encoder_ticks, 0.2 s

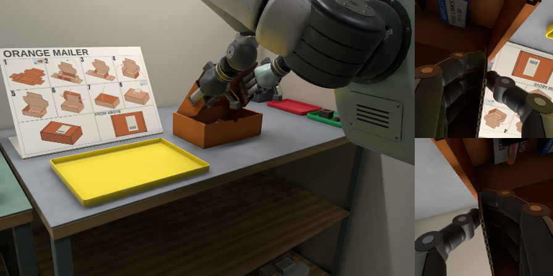R joints 106 32 -108 117 -59 -37 80, 629 -75 130, 73 15 -67, -5 98 17, 0, tips 0 -9 144, 23 5 147, 0 7 146, -23 9 146. L joints 119 24 -121 123 -71 -35 115, 599 138 129, 74 9 -67, -25 96 -15, 0, tips 0 8 143, 23 -8 145, 0 -8 146, -23 -9 145. Torso joints 680. Base. Camera -260 649 367, 79 -51 -33, -53 -85 5
3259,2417,820,3378,1382,1623,2957,0,0,-9,144,23,5,147,0,7,146,-23,9,146,3400,2323,667,3444,1243,1653,3358,0,0,8,143,23,-8,145,0,-8,146,-23,-9,145,680,0,0,2048

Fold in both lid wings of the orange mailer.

3254,2421,817,3381,1390,1612,2951,0,0,1,139,23,2,146,0,2,143,-23,0,143,3396,2318,664,3443,1240,1645,3362,0,0,2,139,23,-6,145,0,-4,144,-23,-1,143,680,0,0,2048
